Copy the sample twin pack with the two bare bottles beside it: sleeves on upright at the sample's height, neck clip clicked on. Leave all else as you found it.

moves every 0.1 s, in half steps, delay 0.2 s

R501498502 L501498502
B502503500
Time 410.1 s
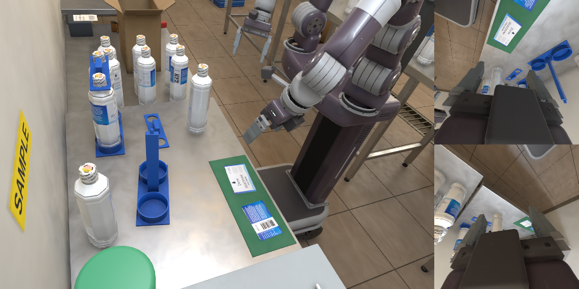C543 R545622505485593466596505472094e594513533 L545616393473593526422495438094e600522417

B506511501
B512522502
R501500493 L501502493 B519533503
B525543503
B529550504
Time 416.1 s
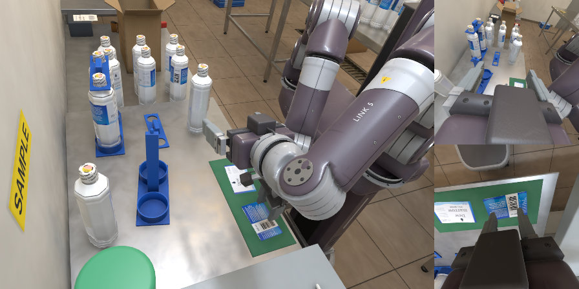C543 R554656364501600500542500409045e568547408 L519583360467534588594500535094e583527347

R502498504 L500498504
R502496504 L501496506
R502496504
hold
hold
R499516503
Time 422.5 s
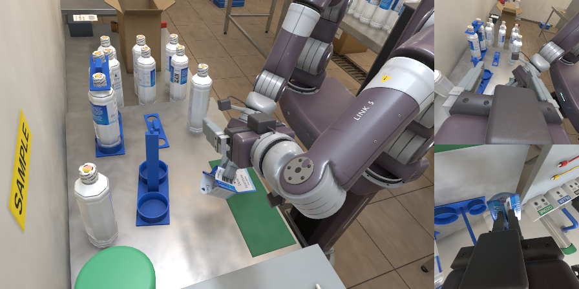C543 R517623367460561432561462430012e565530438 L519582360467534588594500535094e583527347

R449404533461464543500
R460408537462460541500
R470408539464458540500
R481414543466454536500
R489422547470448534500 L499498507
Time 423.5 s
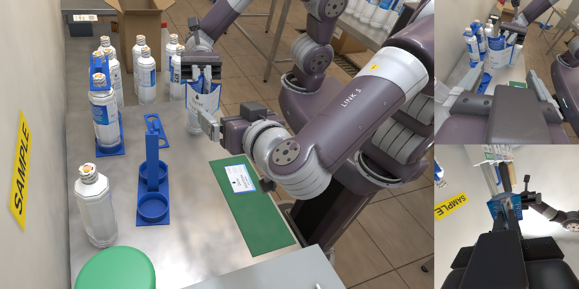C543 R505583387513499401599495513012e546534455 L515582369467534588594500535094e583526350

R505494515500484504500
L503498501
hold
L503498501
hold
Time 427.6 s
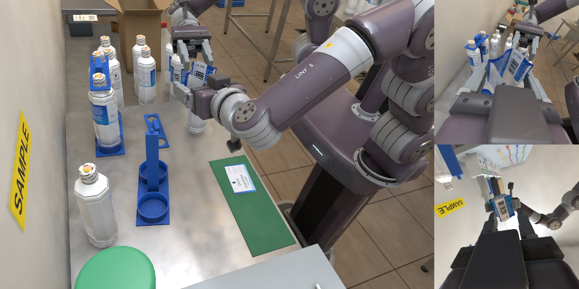C543 R502584412523518404597494523045e544533466 L498585389454529584587499549080e577526360

R516538608553538499505 L437512448499456498500
R516536612551538500500e572456503 L439512447499456498500e496504502
R516532617551538500505e564456500 L440512445499456498500e489508505
R517528618552538502500e560460495 L441512446499456498500e489508505
R515520595541530502500 L441512446498456501500e484508508
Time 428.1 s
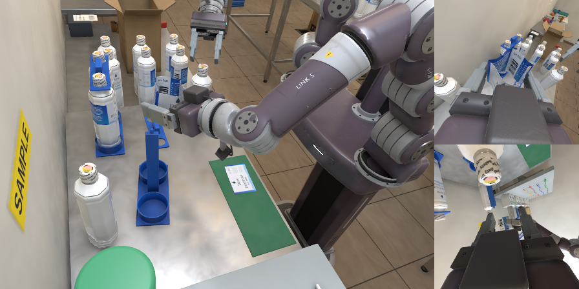C543 R505594439494559419599492487055e564522471 L482588376427531561564499577080e576527360

R510510548522516500500 L443512446498456501500
L442512444499456498500
R503500501 L442512444499456498500
L444512445497456499500
L447512446497456499500
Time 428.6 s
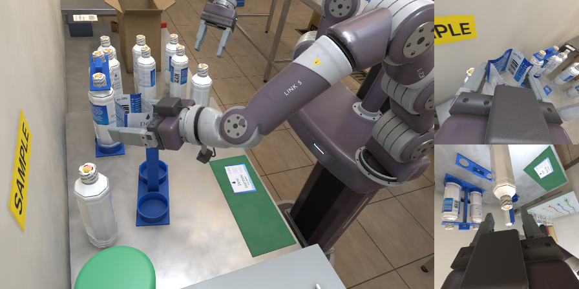C543 R507599457479577440594500466060e573516470 L467591361410532530531499595080e571530361

L446510444499454498500
L446510444499454498500
L460510459499466498500
L483506479500482500500
hold
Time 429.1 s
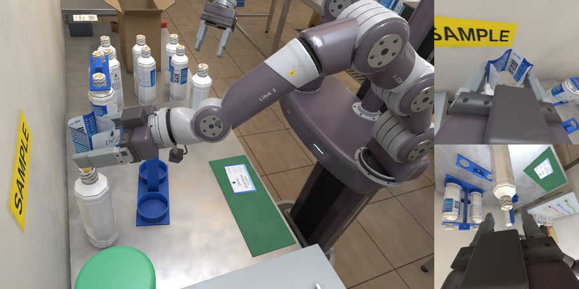C543 R507599457479578441594500466060e574516470 L451595345407534490489500599080e562539364

hold
hold
hold
hold
R503498496 L502500499
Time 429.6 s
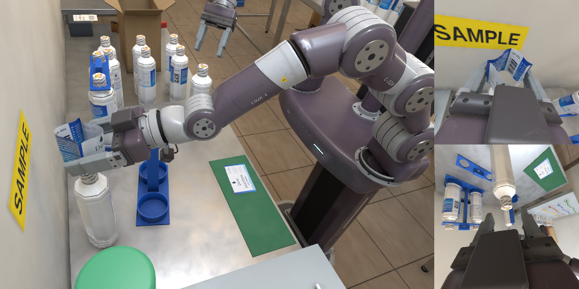C543 R507599457479578441594500466060e574516470 L450596344407534486485500599080e561539365

hold
L502498499
hold
L502498499
R502502499 L502500499
R497514490 L500514496
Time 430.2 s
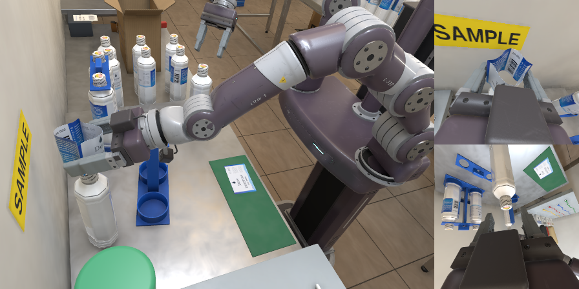C543 R507599457479578441594500466060e574516470 L450596344407534486485500599080e561539365

R494528478 L498530492
R491534473e477504502 L497548493
R492530475e477502502 L498554496
R494526478e480504501 L502536499
R498524481e482506500 L504512500
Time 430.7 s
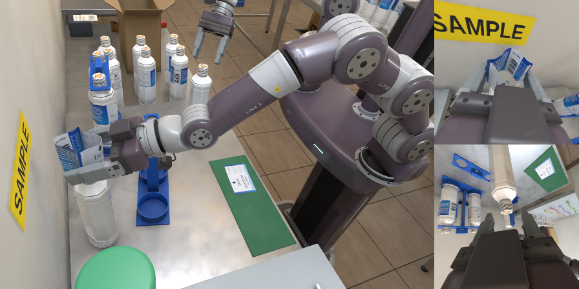C543 R506604454479578441594500466060e570517470 L449602343407534486485500599080e559543364

R501514488
hold
hold
R502496499500500500490
hold
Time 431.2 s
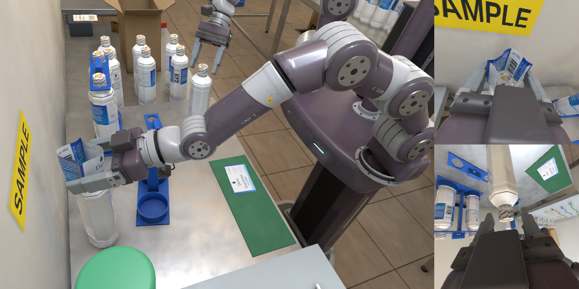C543 R505609450479578441594500466060e567518470 L449607343407534486485500599080e557545363

hold
hold
R503498501500500500468
hold
hold
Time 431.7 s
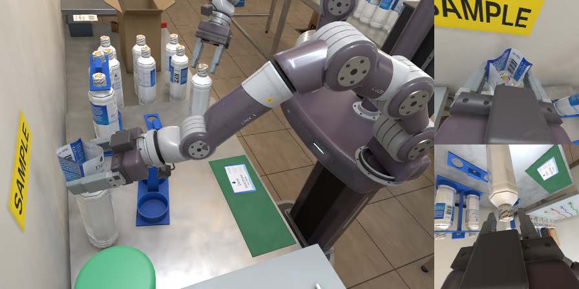C543 R505609450479578441594500466035e567518470 L449607343407534486485500599080e557545363

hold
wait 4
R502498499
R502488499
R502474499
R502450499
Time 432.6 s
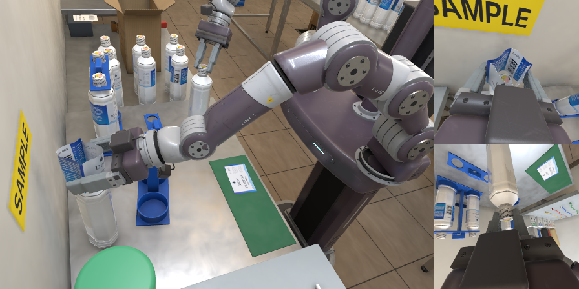C543 R505608450479578441594499466029e567518470 L449607343407534486485500599080e557545363

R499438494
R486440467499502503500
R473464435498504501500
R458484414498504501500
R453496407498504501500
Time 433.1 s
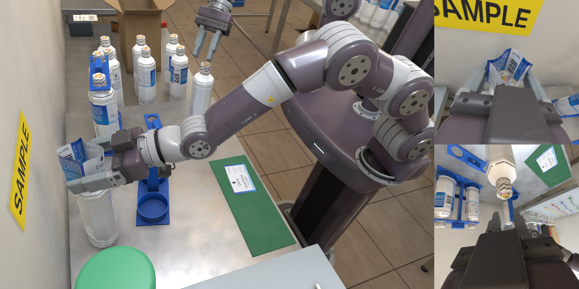C543 R503597446478578441594500465022e572515468 L449607343407534486485500599080e557545363

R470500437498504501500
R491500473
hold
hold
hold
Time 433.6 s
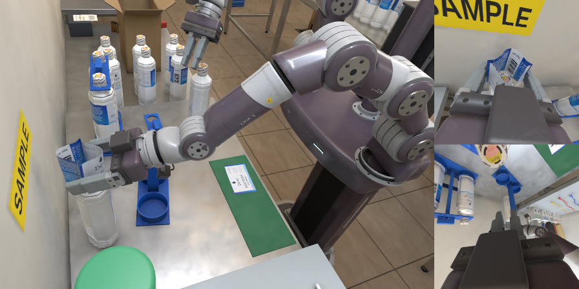C543 R495596430477578442593500463018e568516465 L449607343407534486485500599080e557545363

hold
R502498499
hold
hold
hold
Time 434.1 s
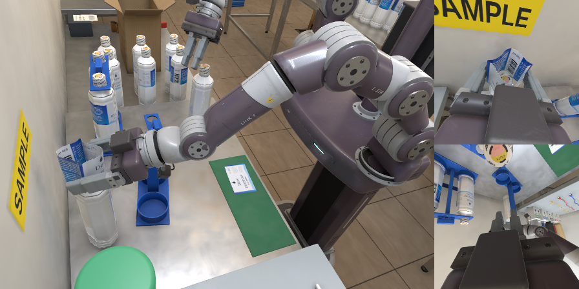C543 R495596430476578442593500462018e568516465 L449607343407534486485500599080e557545363

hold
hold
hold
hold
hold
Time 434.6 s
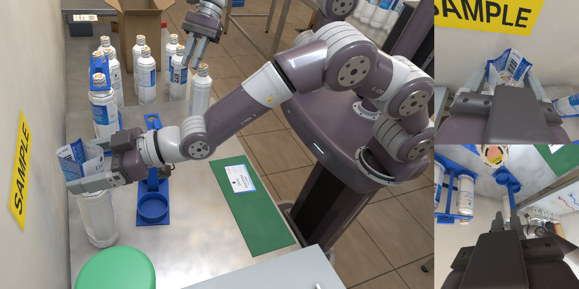C543 R495596430476578442593500462018e568516465 L449607343407534486485500599080e557545363

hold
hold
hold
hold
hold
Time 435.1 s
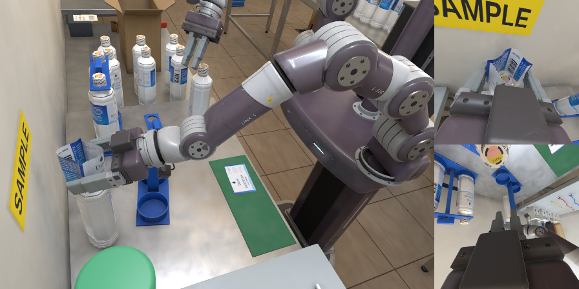C543 R495596430476578442593500462018e568516465 L449607343407534486485500599080e557545363

R520500532505518496514 L503504501
R538502564510538493528e557478504 L504510503e497506499
R550502580514546491500 L505512502
R552502579513546489514 L504510500
R549504579514546489500 L502516499
R545504574514544489500 L500514500
